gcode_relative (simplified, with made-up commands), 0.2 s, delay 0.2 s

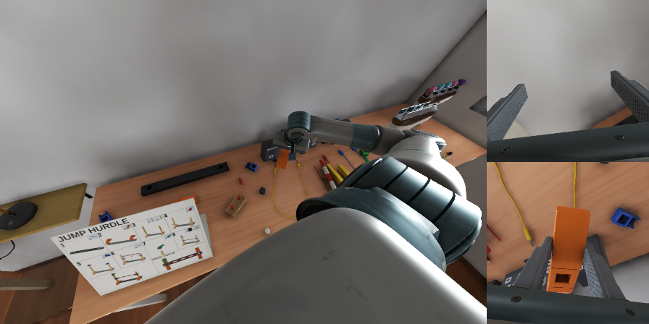R 403 -472 193, 20 -21 -96, 79 61 4, 46. L 454 492 617, 83 -54 -13, -55 -82 -16, 128. Base. Head -34 53. Camera 114 -42 782, 50 -34 -80, -56 -83 0

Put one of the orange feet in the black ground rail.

T1 G91 G1 X27.1 Y40.7 Z-4.7 A-0.5 B-0.3 C7.8 S36.1
T2 G91 G1 X0.1 Y0.4 Z-0.2
